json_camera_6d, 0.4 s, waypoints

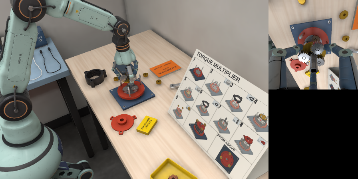R -26 -58 1186, 14 78 61, 97 1 -24, 64, tips 0 -40 146, 35 20 146, -35 20 146. Base. Camera 791, -14 -77 -62
{"arm": {"position": [-0.026, -0.058, 1.186], "rotation": [0.198, -0.628, 0.753, 0.969, 0.012, -0.245], "gripper": 0.064, "thumb": [0.000, -0.040, 0.146], "index": [0.035, 0.020, 0.146], "middle": [-0.035, 0.020, 0.146]}, "base": [0.000, 0.000, 0.000]}

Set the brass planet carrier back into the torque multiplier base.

{"arm": {"position": [-0.023, -0.039, 1.201], "rotation": [0.193, -0.629, 0.753, 0.971, 0.013, -0.238], "gripper": 0.050, "thumb": [0.000, -0.010, 0.136], "index": [-0.003, 0.000, 0.127], "middle": [0.003, -0.001, 0.127]}, "base": [0.001, 0.000, 0.000]}
